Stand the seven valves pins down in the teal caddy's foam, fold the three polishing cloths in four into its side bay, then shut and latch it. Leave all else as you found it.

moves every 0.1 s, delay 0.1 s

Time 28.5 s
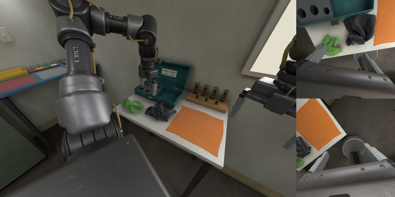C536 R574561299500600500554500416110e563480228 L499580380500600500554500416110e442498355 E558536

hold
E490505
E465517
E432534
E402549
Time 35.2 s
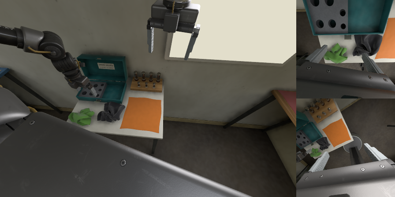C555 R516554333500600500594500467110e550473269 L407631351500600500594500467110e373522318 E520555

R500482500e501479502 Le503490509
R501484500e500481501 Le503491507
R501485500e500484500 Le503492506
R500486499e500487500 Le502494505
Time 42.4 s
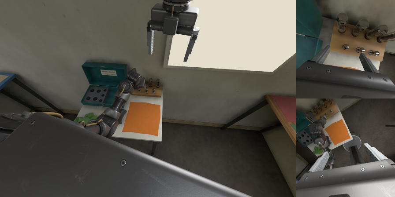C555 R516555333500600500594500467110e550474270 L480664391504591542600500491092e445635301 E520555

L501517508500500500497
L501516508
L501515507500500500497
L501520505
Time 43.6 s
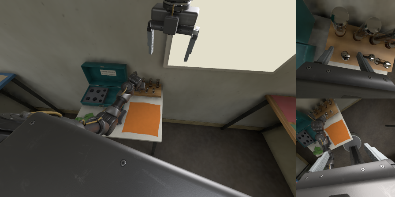C555 R516555333500600500594500467110e550474269 L481676396504591542600500492073e444633303 E520555

L500500500500500500497
L500502502499500500500
L500501501499500500497
hold
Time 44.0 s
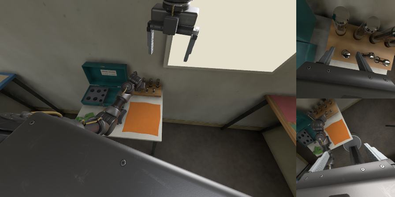C555 R516555333500600500594500467110e550474270 L481675396504591542600500492067e444634303 E520555

L501499498500500500497
hold
L500500500500500500497
hold
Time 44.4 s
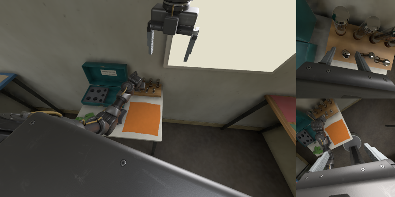C555 R516555333500600500594500467110e550474270 L481675396504591542600500492061e444634304 E520555

L500500501500500500497
L500500500
L500500500500500500497
L500500499
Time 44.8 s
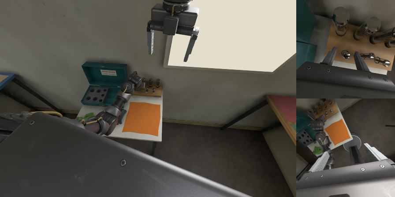C555 R516555333500600500594500467110e550474270 L481675396504591542600500492055e444633304 E520555

L500500500500500500497
hold
L500500500500500500497
hold
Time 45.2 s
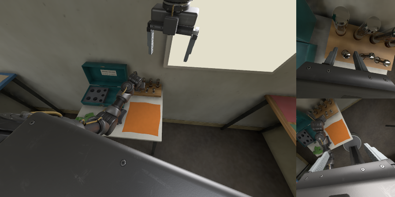C555 R516555333500600500594500467110e550474270 L481675396504591542600500492049e444633304 E520555

L500499499500500500497
hold
L501500500500500500497
hold
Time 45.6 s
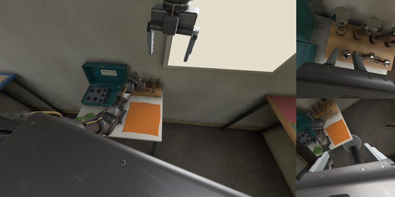C555 R516555333500600500594500467110e550474270 L481675396504591542600500492043e444634304 E520555

L500500500501500500497
hold
L500500500500500500497
L500500500
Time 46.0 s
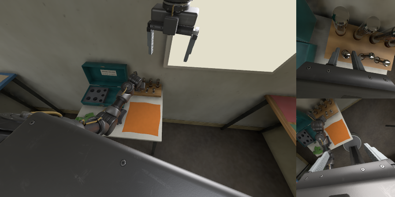C555 R516555333500600500594500467110e550474270 L481675396504590542600500492037e444634303 E520555

L500500500500500500497
hold
L500500500500500500497
hold
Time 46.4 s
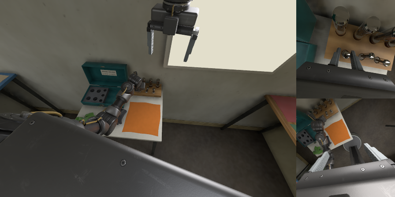C555 R516555333500600500594500467110e550474270 L481675396504591542600500492031e444634304 E520555

L500499500500500500497
hold
L500500500500500500497
hold
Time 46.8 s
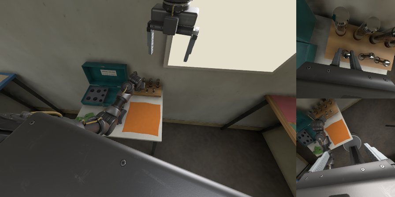C555 R516555333500600500594500467110e550474270 L481675396504591542600500492025e444634304 E520555

L500500500500500500497
hold
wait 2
L500496500
L500492500
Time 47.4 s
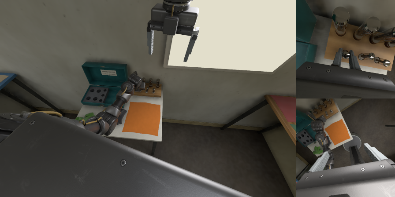C555 R516555333500600500594500467110e550474270 L481675396504591542600500492021e444634304 E520555

L500489500
L500487499
L500486499
L500485499
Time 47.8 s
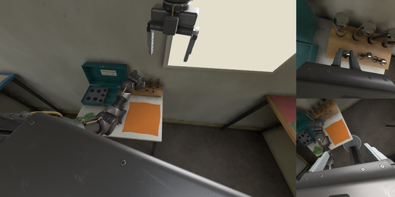C555 R516555333500600500594500467110e550474270 L481671396504591542600500491021e445633304 E520555

L499483496
L497481492
L493480487
L490481484
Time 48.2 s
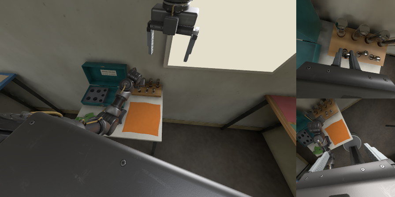C555 R516555333500600500594500467110e550474270 L480665394504591542600500492021e445634303 E520555

L488484483
L486487486
L481492491
L474496496
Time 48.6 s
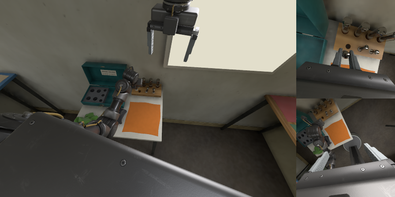C555 R516555333500600500594500467110e550474270 L476658389504590542600500491021e445636299 E520555

L463498500
L454498501
L446499502
L442498502
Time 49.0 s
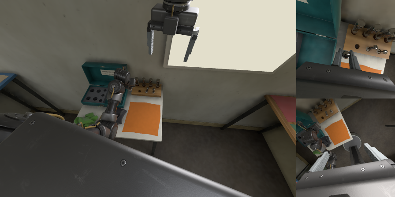C555 R516555333500600500594500467110e550474270 L462657388504591542600500491021e445638295 E520555

L439499503
L440499504
L445499505
L449499505
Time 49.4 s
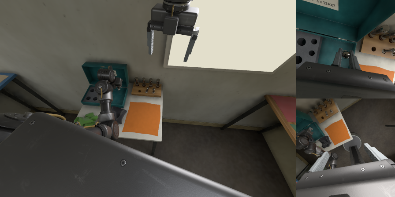C555 R516555333500600500594500467110e550474270 L439656388504591542600499491021e448637295 E520555

L453500507
L458502508
L461504511
L465506512
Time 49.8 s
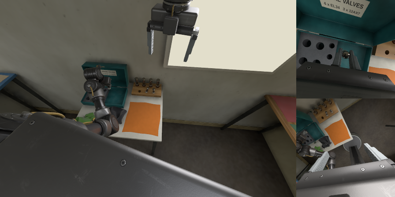C555 R516555333500600500594500467110e550474270 L421657391504591542600499491021e446635301 E520555

L471507511
L480508509
L490509505
L497510501
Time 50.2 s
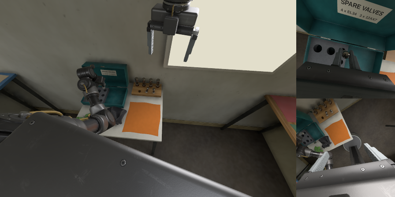C555 R516555333500600500594500467110e550474270 L409660395504591542600500491021e441632306 E520555

L500511499
L501511500
L500510500
L500509500
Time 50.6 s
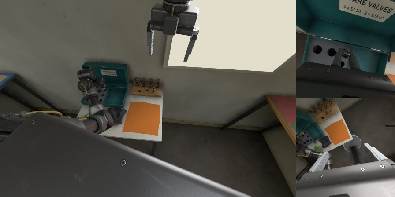C555 R516555333500600500594500467110e550474270 L408664395504591542600500491021e439633305 E520555

hold
hold
hold
hold
hold
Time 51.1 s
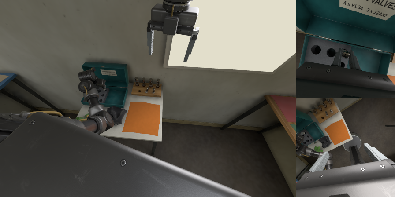C555 R516555333500600500594500467110e550474270 L408666395504591542600500492021e439633304 E520555

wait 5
L500503500
L500506500
L500508499
L500509499
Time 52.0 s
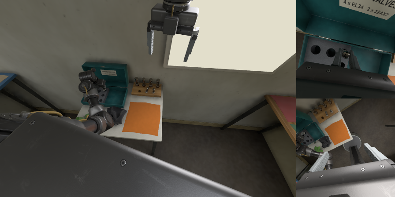C555 R516555333500600500594500467110e550474270 L408667396504591542600500492021e438633304 E520555

L501510499
L501511500
L501512500
L500510500
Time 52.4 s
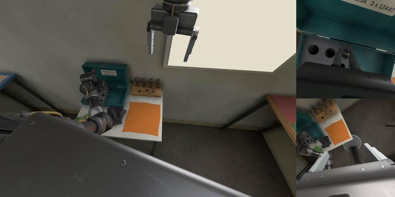C555 R516555333500600500594500467110e550474270 L408671395504591542600500492021e438634303 E520555

L500507500
L500506499
hold
hold
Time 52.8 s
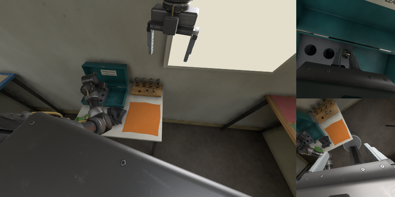C555 R516555333500600500594500467110e550474270 L408675395504591542600500492021e437634302 E520555

hold
L500501500500500500519
hold
hold
hold
